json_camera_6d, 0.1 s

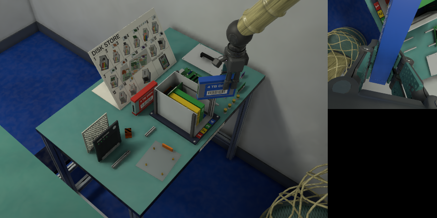R 247 -104 1273, 0 63 78, -13 -77 62, 26. Base. Camera 1187, 0 -64 -77
{"arm": {"position": [0.247, -0.104, 1.273], "rotation": [-0.991, 0.100, -0.086, -0.132, -0.771, 0.624], "gripper": 0.026}, "base": [0.000, 0.000, 0.000]}

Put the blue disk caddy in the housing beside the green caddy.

{"arm": {"position": [0.257, -0.091, 1.260], "rotation": [-0.994, -0.090, 0.060, 0.107, -0.771, 0.628], "gripper": 0.000}, "base": [0.000, 0.000, 0.000]}
